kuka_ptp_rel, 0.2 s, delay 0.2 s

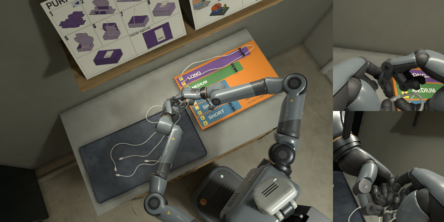R joints 84 89 -102 118 133 6 -14, 604 -194 160, 27 53 -81, 85 26 45, 6, tips 17 31 108, 25 62 109, 6 44 75, -13 40 66. L joints 75 29 -78 85 74 -32 79, 603 -193 148, -32 -67 -67, -94 28 18, 0, tips 16 -35 106, 25 -54 110, 6 -45 63, -14 -43 57. Torso joints 648. Base. Camera 325 154 1508, 22 -19 -96, -78 -62 -5

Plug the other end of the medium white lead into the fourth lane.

R: PTP_REL {A1 1.95, A2 -0.37, A3 -2.04, A4 -0.12, A5 2.51, A6 0.53, A7 -0.88}
R: GRIP(5.6)
L: PTP_REL {A1 0.06, A2 -0.17, A3 -0.03, A4 -0.16, A5 -0.02, A6 -0.04, A7 0.03}
L: SET_thumb({thumb_x -0.3, thumb_y 3.6, thumb_z 2.0})
L: SET_index({index_x 0.0, index_y -2.0, index_z 1.5})
